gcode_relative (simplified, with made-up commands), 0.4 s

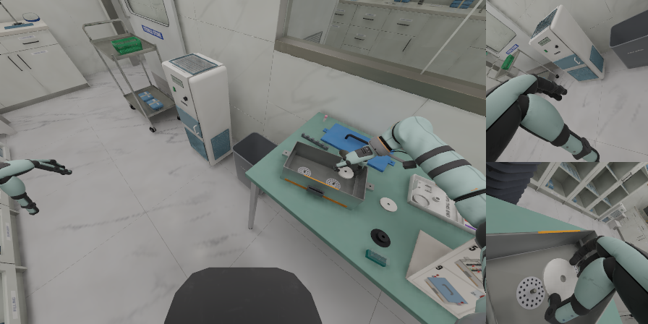R 479 -368 98, 0 0 -100, 1 100 0, 32, tips 13 8 93, 13 67 91, 5 38 53. L 321 441 251, 0 0 -100, -100 0 0, 81, tips 13 10 103, 18 -89 104, 3 -90 105. Base. Head 0 44. Camera 140 0 580, 62 0 -78, 0 -100 0

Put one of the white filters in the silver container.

T1 G91 G1 X2.3 Y0.9 Z-9.6 A-0.5 B0.5 C0.1 S17.1
